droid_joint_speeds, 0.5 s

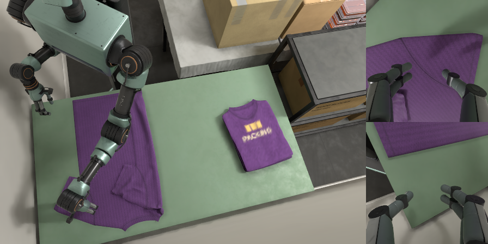R joints -29 2 139 19 -96 -20, 296 -172 64, 21 29 -93, 87 38 31, 55, tips 0 -36 145, 12 35 146, -12 35 147. L joints 37 1 65 1 -100 91, 609 243 61, 3 -1 -100, 3 -100 1, 60, tips 0 39 146, 12 -38 146, -12 -38 147. Torso joints 751. Base. Camera 502 568 1364, -33 -8 -94, -44 89 8

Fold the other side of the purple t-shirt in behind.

[0.00, 0.00, 0.00, 0.00, 0.00, 0.00, 0.56, 0.000, 0.000, 0.000, 0.000, 0.000, 0.000, 0.000, 0.000, 0.000, 0.36, -0.27, -0.67, -0.21, 0.38, 0.33, 0.52, 0.000, 0.000, 0.000, 0.000, 0.000, 0.000, 0.000, 0.000, 0.000, 0.000, 0.000, 0.000, 0.000]
